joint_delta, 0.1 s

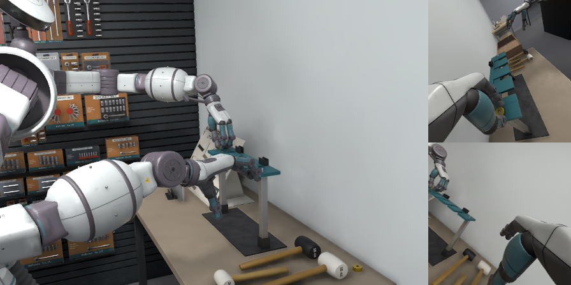R joints -16 57 29 130 52 -28 12, 563 -422 302, 55 15 -82, 79 21 57, 119, tips 21 -14 152, 30 130 154, 6 130 155. L joints 101 48 -87 86 110 -59 -44, 768 178 291, 1 1 -100, -25 97 1, 17, tips 21 -38 153, 31 -76 154, 5 -76 154. Torso joints 512. Base. Camera 114 -1455 693, 35 91 -22, 93 -37 -4

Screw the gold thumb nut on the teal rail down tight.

R499500499499501502499500t500500500i500500500m500500500 L482438539391579331235485t501488497i499509497m500502499 B500500500
